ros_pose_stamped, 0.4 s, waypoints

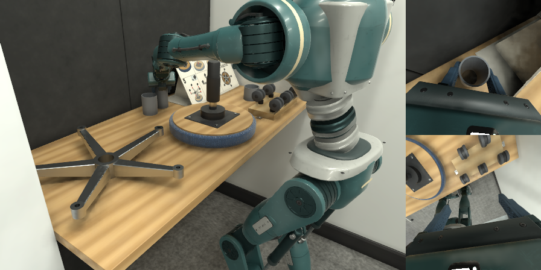R 296 -284 344, 0 0 -100, 0 -100 0, 110. L 735 48 79, 61 -35 -71, -50 -87 0, 56. Base. Camera -375 756 507, 68 -58 -45, -65 -76 1
right_pose: {position: {x: 0.2957, y: -0.2837, z: 0.3442}, orientation: {x: 1.000, y: 0.000, z: 0.000, w: 0.000}}
right_gripper: {position: 0.1100}
left_pose: {position: {x: 0.7348, y: 0.0477, z: 0.0788}, orientation: {x: 0.893, y: -0.238, z: 0.370, w: 0.097}}
left_gripper: {position: 0.0562}
base: {forward: 0.0000, left: 0.0000, turn_left: 0.000}

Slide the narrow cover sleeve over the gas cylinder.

right_pose: {position: {x: 0.2960, y: -0.2837, z: 0.3441}, orientation: {x: 1.000, y: 0.000, z: 0.000, w: 0.000}}
left_pose: {position: {x: 0.7348, y: 0.0479, z: 0.0878}, orientation: {x: 0.893, y: -0.238, z: 0.370, w: 0.097}}
left_gripper: {position: 0.0474}
base: {forward: -0.0002, left: 0.0000, turn_left: 0.000}
